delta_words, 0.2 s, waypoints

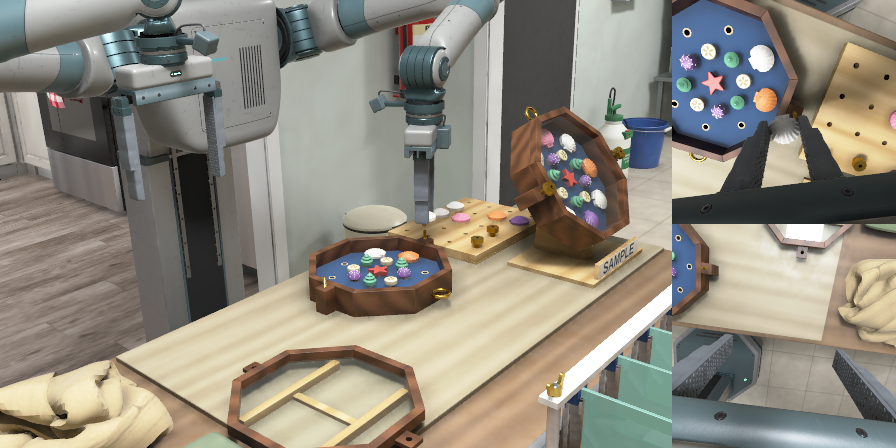R -240 300 1041, 0 100 0, -70 0 -72, 128. L 137 454 1288, 0 100 1, 27 -1 96, 37. Base. Camera 566, -2 34 94, 100 5 0

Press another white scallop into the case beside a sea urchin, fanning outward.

R right 0 tipaway 0 L left 5 down 15 near 60 ccw 10 close 10 B500500500
